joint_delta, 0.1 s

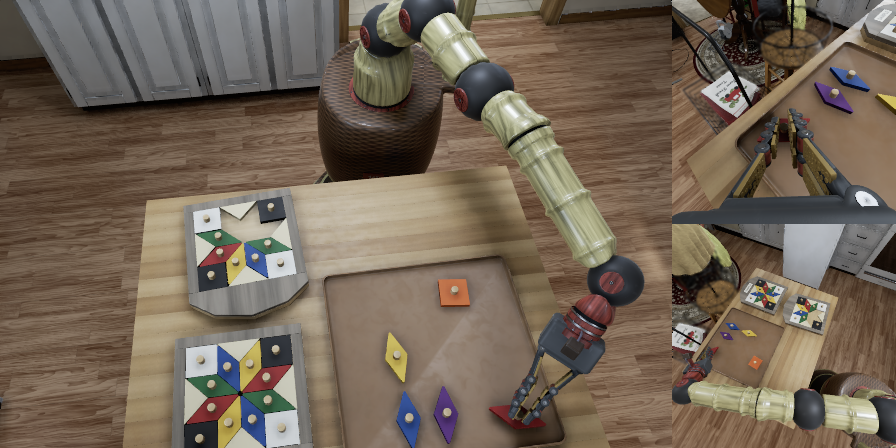R joints -31 46 39 18 134 -61 80, 893 311 53, 61 -37 -70, -52 -86 0, 13. Torso joints 65. Base. Camera 1160 16 1025, -54 -7 -84, -11 99 -1

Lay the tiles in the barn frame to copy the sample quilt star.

R508406564546489531495487 B500500500
